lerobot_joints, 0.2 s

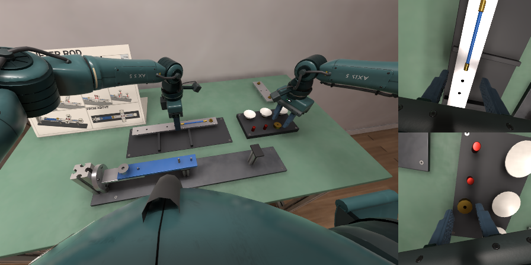R joints 99 65 -115 92 -87 74 -86, 463 -396 60, -1 0 -100, 92 38 -1, 40. L joints 94 3 -114 62 -75 71 -34, 536 -1 51, 0 1 -100, -100 -1 0, 57. Torso joints 421. Base. Head -10 50. Camera 105 -13 485, 63 -11 -77, -17 -98 0
{"right_j1.pos": 99.2, "right_j2.pos": 65.2, "right_j3.pos": -114.7, "right_j4.pos": 92.4, "right_j5.pos": -86.7, "right_j6.pos": 73.9, "right_j7.pos": -86.5, "right_grip.pos": 37, "left_j1.pos": 94.2, "left_j2.pos": 2.6, "left_j3.pos": -114.2, "left_j4.pos": 62.2, "left_j5.pos": -74.6, "left_j6.pos": 71.3, "left_j7.pos": -33.5, "left_grip.pos": 52, "t1.pos": 421.4, "forward.pos": 0.0, "left.pos": 0.0, "turn_left.pos": 0.0, "pan.pos": -9.9, "tilt.pos": 50.0}

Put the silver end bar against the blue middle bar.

{"right_j1.pos": 99.2, "right_j2.pos": 65.2, "right_j3.pos": -114.7, "right_j4.pos": 92.4, "right_j5.pos": -86.7, "right_j6.pos": 73.9, "right_j7.pos": -86.4, "right_grip.pos": 37, "left_j1.pos": 93.1, "left_j2.pos": 2.3, "left_j3.pos": -114.6, "left_j4.pos": 61.5, "left_j5.pos": -75.1, "left_j6.pos": 70.5, "left_j7.pos": -33.7, "left_grip.pos": 52, "t1.pos": 421.4, "forward.pos": -0.2, "left.pos": 0.0, "turn_left.pos": 0.0, "pan.pos": -9.9, "tilt.pos": 50.0}
